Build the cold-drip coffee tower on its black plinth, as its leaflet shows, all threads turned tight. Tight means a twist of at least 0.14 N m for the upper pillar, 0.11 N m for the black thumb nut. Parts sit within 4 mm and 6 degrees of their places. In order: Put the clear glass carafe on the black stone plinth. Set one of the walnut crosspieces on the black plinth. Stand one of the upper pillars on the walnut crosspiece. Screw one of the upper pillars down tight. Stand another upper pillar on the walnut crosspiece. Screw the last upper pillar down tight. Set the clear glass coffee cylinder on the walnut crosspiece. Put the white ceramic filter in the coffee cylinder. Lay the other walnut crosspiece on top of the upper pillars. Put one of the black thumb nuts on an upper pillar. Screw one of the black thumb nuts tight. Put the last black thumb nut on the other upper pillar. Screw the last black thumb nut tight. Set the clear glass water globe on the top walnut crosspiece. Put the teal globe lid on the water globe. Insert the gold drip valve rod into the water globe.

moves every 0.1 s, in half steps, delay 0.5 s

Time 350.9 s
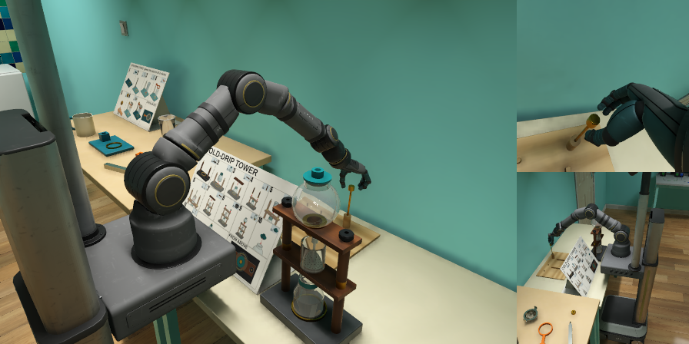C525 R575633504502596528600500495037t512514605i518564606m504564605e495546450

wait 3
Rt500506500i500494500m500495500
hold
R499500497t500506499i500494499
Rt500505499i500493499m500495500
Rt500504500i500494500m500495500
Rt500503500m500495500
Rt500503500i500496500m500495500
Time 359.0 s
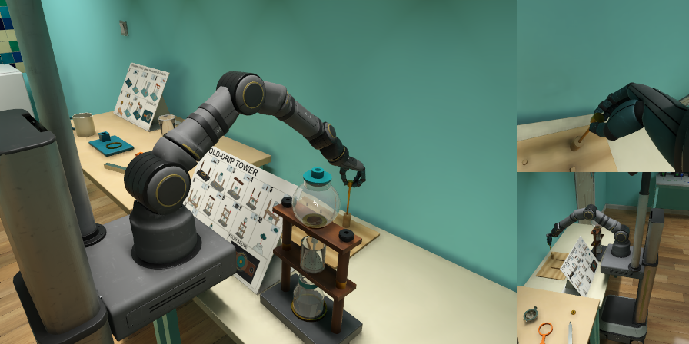C525 R574630508501596528600500495011t512527604i518551606m503551605e494546452

hold
hold
hold
R491480480500498500500
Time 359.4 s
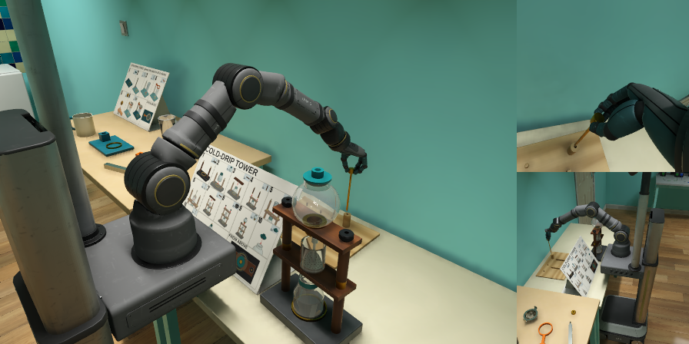C525 R574620508501596528600500495011t512527604i518551606m503550605e493542448

R482460457500494500500
R473434432500490500500
R465420415500488500500
R460410407500486500500
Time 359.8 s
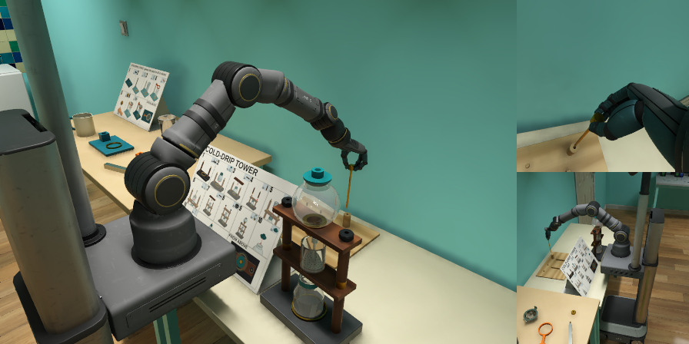C525 R574618508501596528600500495011t513527604i517551606m504550605e492541448

R456406402500486500500
R456406402502484501500
R456406402502484501500
R456406402501484503500
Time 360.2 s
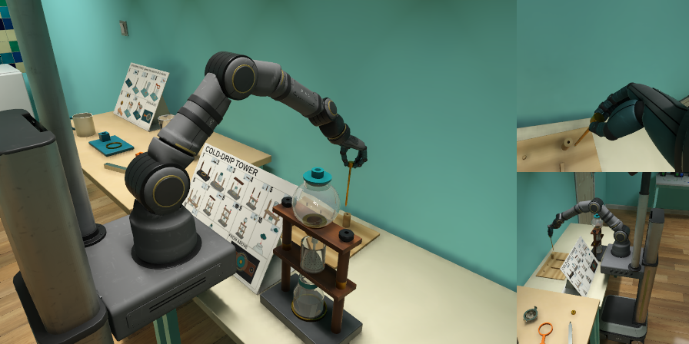C525 R571611501501596528600500498011t513527604i517551606m504550605e490536443

R456404402499484502500
R456404402499484502500
R456406402500484500500
R458406403502484501500
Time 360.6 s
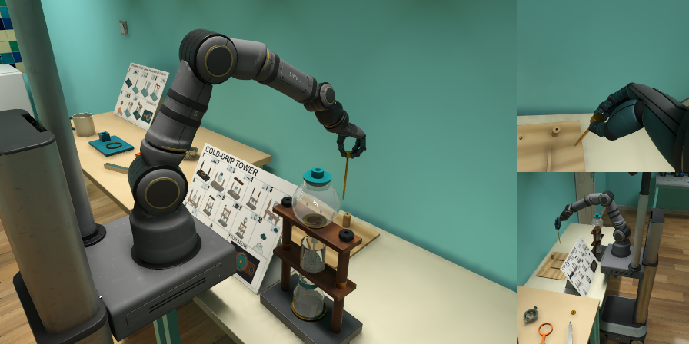C525 R564597486499596529600499506011t513527604i517551606m504550605e481524429

R458406403502482501500
R458404403502482501500
R458402403502484501500
R458402403502484501500
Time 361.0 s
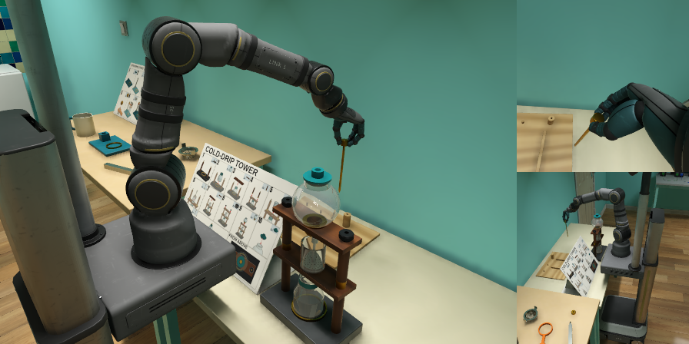C525 R557581470496596528599500515011t513527604i517551606m504550605e467518419

R459402402502484501500
R459404402500484500500
R457404401500484500500
R457404401500484500500t501517494m500496498
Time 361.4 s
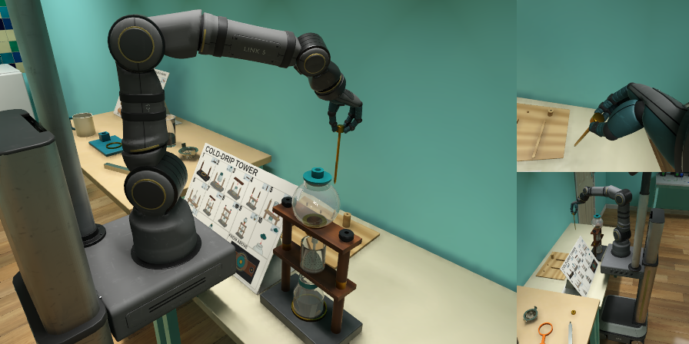C525 R550566454494596528597500523011t513527604i517551606m504550605e453516417

R457404401501484503500
R458408403501484503500
R462416408501484503500
R470450425502486501500
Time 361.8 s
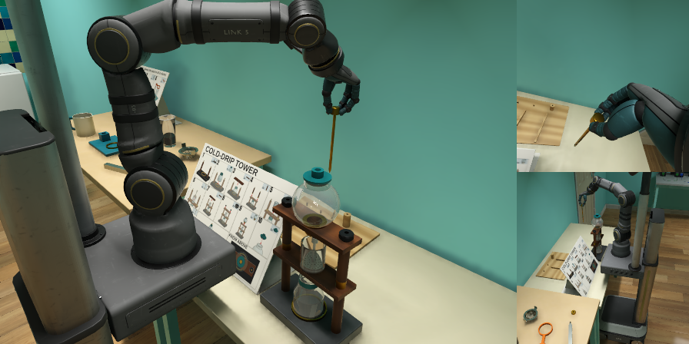C525 R543551438492596528595499532011t513527604i517551606m504550605e446516416

R479486448500488500500
R490508472
hold
hold
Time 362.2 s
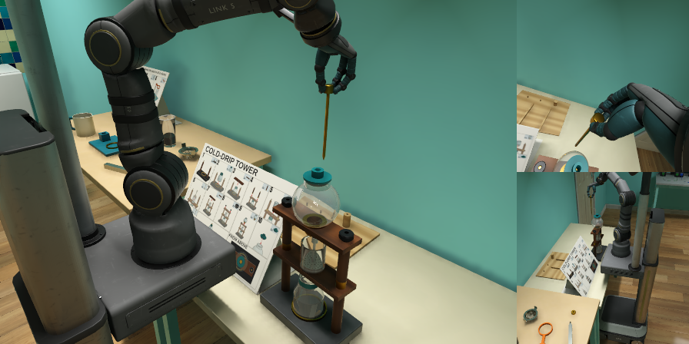C525 R537537424489595528592499539011t513527604i517551606m504550605e446516415

hold
R502500501
hold
hold
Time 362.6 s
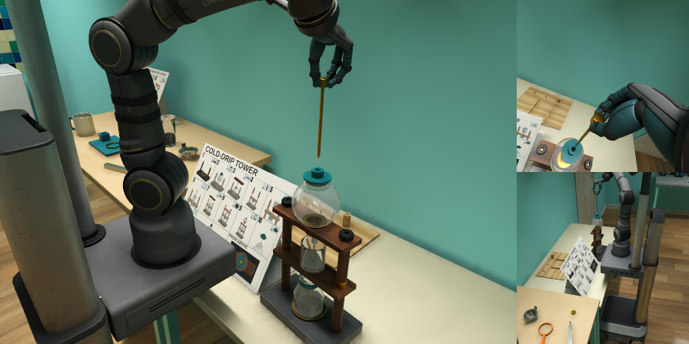C525 R532532414487595527589499545011t513527604i517551606m504550605e448516414

hold
R503500502
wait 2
R503502502
R504504501502500501500
R504508501
R504510501
R503512502502500501500
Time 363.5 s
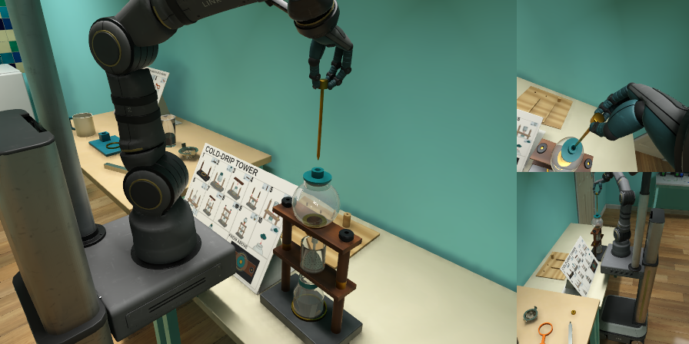C525 R532533413487595527589499545011t513527604i517551606m504550605e448516414

R502514501
R502516501
R502516501
R502514501
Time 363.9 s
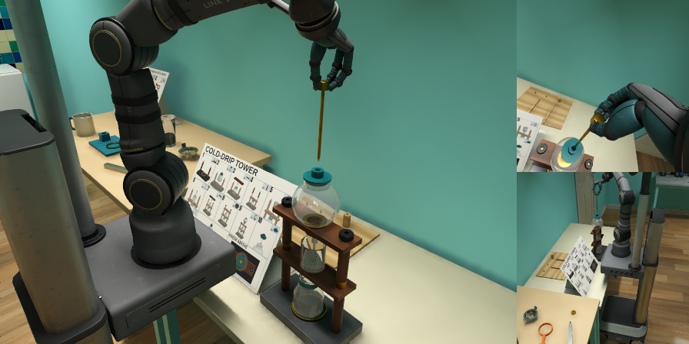C525 R532534413487595528589499545011t513527604i517551606m504550605e449516413

R502514501
R502514501
R502514501
R502514501
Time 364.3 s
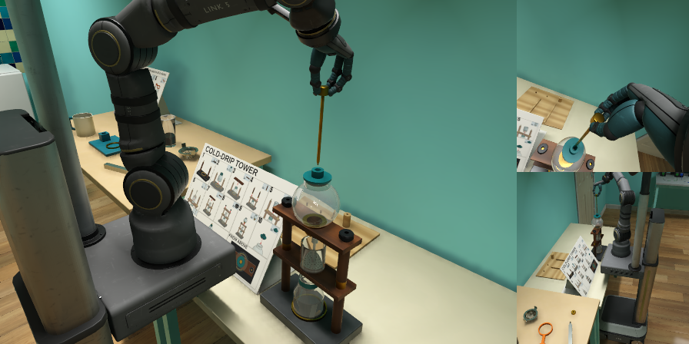C525 R532536413486595528589499545011t513527604i517551606m504550605e448516414

R502514501
R502514501
hold
hold
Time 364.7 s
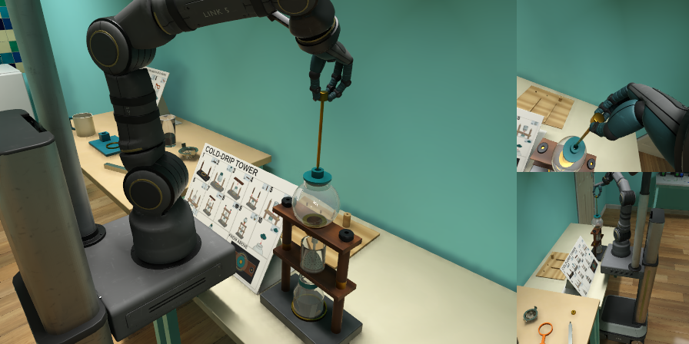C525 R532538414486595528589499545011t513527604i517551606m504550605e447516414

hold
R503522499e500500507
R503546499
R503566499
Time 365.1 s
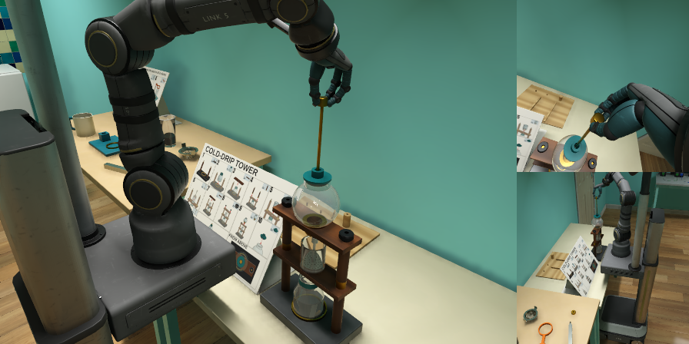C525 R532541414486595528589499545011t513527604i517551606m504550605e447516414

R502574501
R500576500
R500576500
R500576500
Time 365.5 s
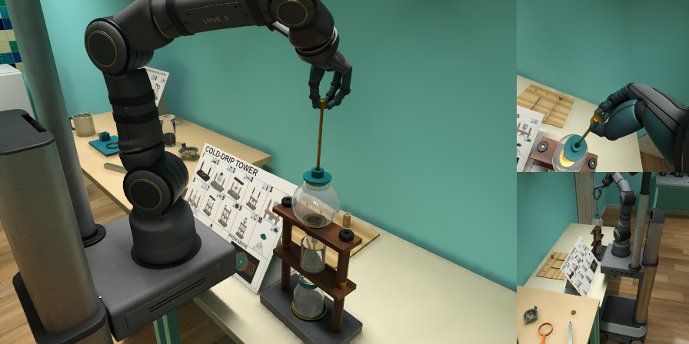C525 R533543414486595528589499545011t513527604i517551606m504550605e446516414

R503574499
R503568499
R500560500
R500546500
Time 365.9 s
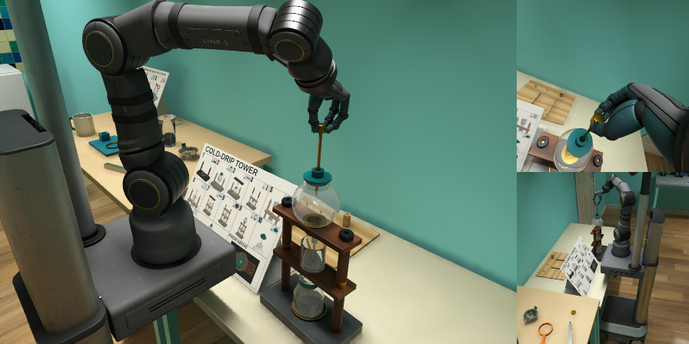C525 R533553414486595529589499545011t513527604i517551606m504550605e445517415

R500534500
R502520501
hold
hold
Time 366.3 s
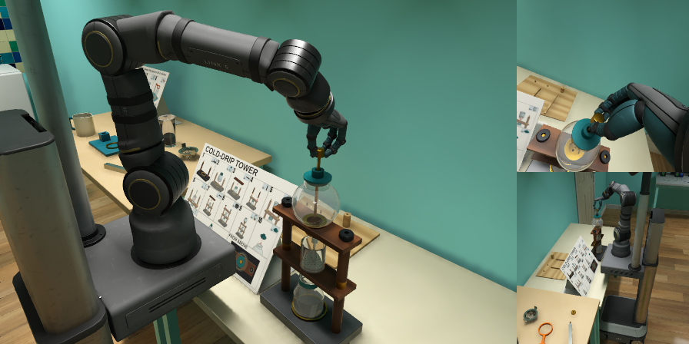C525 R533565413486595529589499545011t513527604i517551606m504550605e445517415

hold
Rt501508498i500493498m500498500
R502502501499500502500t500499500i500499500m500499500
Ri500501500m500501500
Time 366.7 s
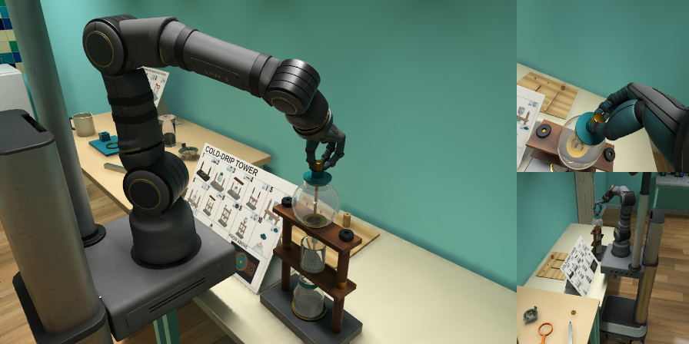C525 R532572413486595529589499545011t512527604i517551606m504550605e445517414

R503498499t500499500i500502500m500502500
R503480495t500499499i500503499m500503500
R508460488t500498500i500503500m500504501
R517448470t500492500i500508500m500509501
R526450450t500488500i500513500m500514500
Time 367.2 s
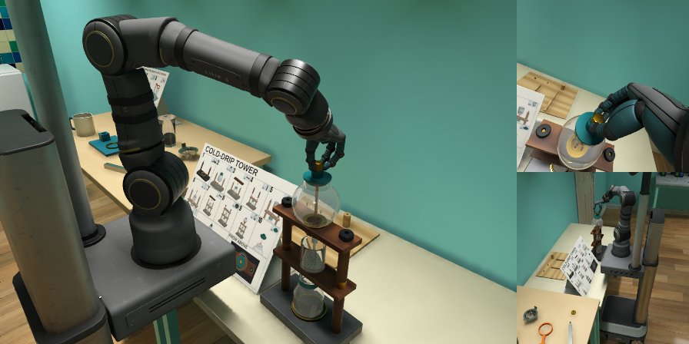C525 R532572413487595528589499545012t512526605i518552606m503550605e445517414

R537460429t500484500i500516500m500517500
R544468414t500485500i500515500m500515500
R547474406m500510500
R547476406
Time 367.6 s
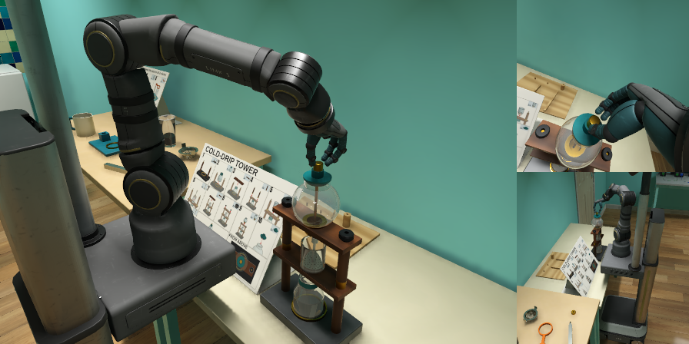C525 R533570413486595528589500545017t512524604i517555605m503553605e446517414

R542480417
R534486434
R522492459
R510496480
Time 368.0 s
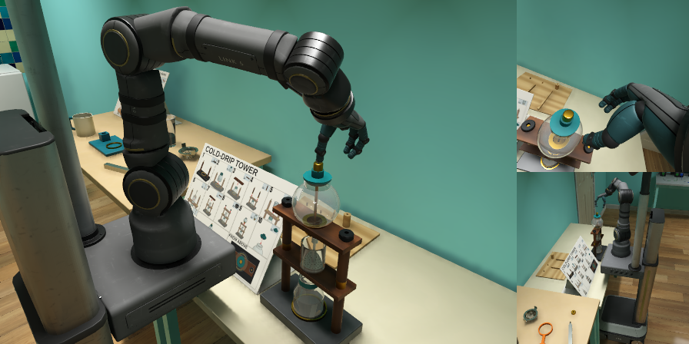C525 R538562403486595528589500545050t512508605i518571606m503571605e454516412

hold
hold
hold
hold
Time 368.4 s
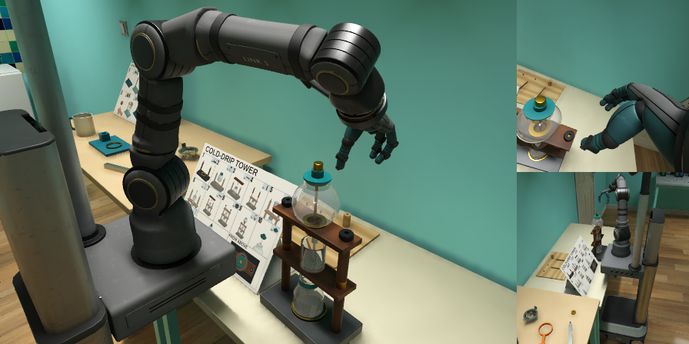C525 R544559388486595528589500545060t512503605i518576606m503576605e466518407

hold
hold
hold
hold
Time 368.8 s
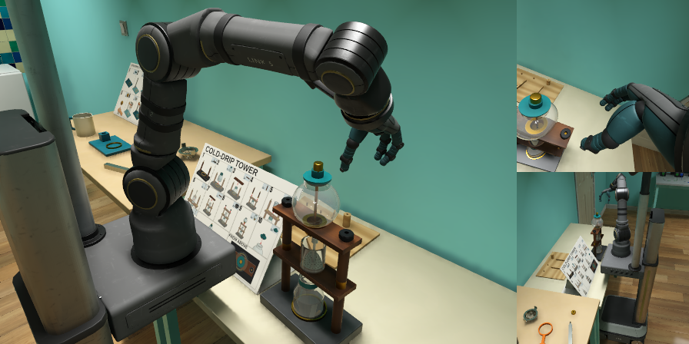C525 R546558386486595528589500545060t512503605i518576606m503576605e469519406

hold
hold
hold
hold
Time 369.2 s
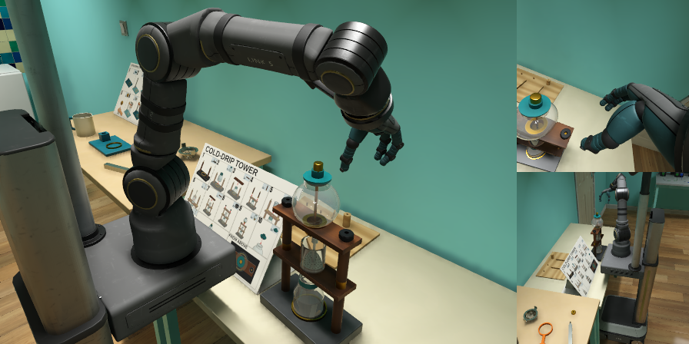C525 R546558386486595528589500545060t512503605i518576606m503576605e469519406

hold
hold
hold
hold
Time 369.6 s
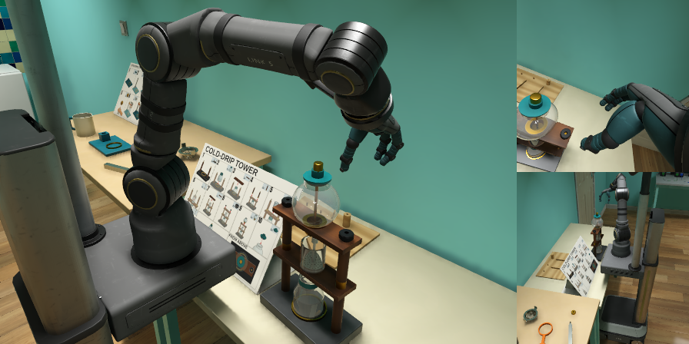C525 R546558386486595528589500545060t512503605i518576606m503576605e469519406

done
